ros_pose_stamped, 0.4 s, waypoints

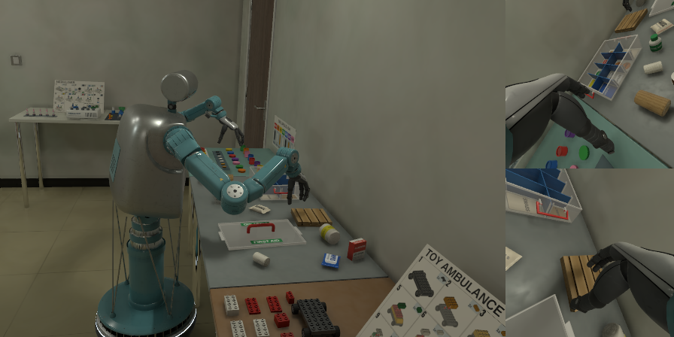R 554 -356 876, -2 -7 -100, 91 40 -5, 70, tips 15 4 125, 21 89 125, 4 89 125. L 475 233 973, 0 -1 -100, -82 58 -1, 96, tips 15 12 123, 21 -106 124, 4 -106 125. Base. Camera -259 -1683 1482, 40 87 -30, 92 -40 7
right_pose: {position: {x: 0.5536, y: -0.3560, z: 0.8762}, orientation: {x: 0.545, y: 0.838, z: -0.037, w: 0.009}}
right_gripper: {position: 0.0703}
right_thumb: {thumb_x: 0.0149, thumb_y: 0.0038, thumb_z: 0.1247}
right_index: {index_x: 0.0214, index_y: 0.0890, index_z: 0.1254}
right_middle: {middle_x: 0.0038, middle_y: 0.0892, middle_z: 0.1251}
left_pose: {position: {x: 0.4749, y: 0.2331, z: 0.9726}, orientation: {x: 0.461, y: -0.887, z: 0.003, w: 0.000}}
left_gripper: {position: 0.0960}
left_thumb: {thumb_x: 0.0152, thumb_y: 0.0120, thumb_z: 0.1231}
left_index: {index_x: 0.0212, index_y: -0.1057, index_z: 0.1242}
left_middle: {middle_x: 0.0041, middle_y: -0.1062, middle_z: 0.1253}
base: {forward: 0.0000, left: 0.0000, turn_left: 0.000}

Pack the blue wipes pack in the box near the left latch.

right_pose: {position: {x: 0.5368, y: -0.4892, z: 0.8666}, orientation: {x: 0.715, y: 0.696, z: -0.061, w: 0.025}}
right_thumb: {thumb_x: 0.0150, thumb_y: 0.0039, thumb_z: 0.1247}
right_index: {index_x: 0.0214, index_y: 0.0893, index_z: 0.1254}
right_middle: {middle_x: 0.0038, middle_y: 0.0894, middle_z: 0.1251}
left_pose: {position: {x: 0.4750, y: 0.2331, z: 0.9725}, orientation: {x: 0.461, y: -0.887, z: 0.003, w: 0.000}}
